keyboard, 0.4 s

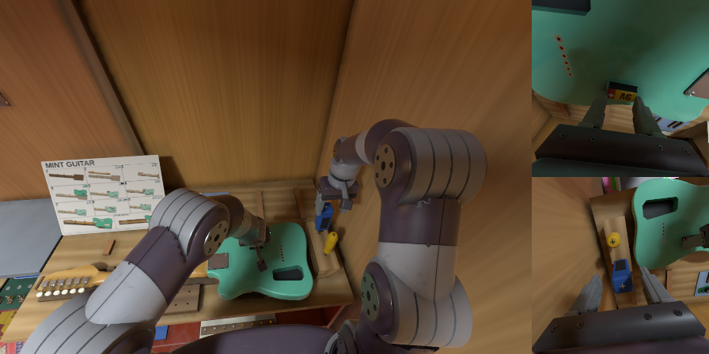R 197 552 430, 0 100 1, -99 0 -10, 66. L -37 708 415, -1 91 41, -100 3 -9, 45. Base. Camera 806, 0 70 72, 100 0 0

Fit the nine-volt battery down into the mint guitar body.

L> f7 x9
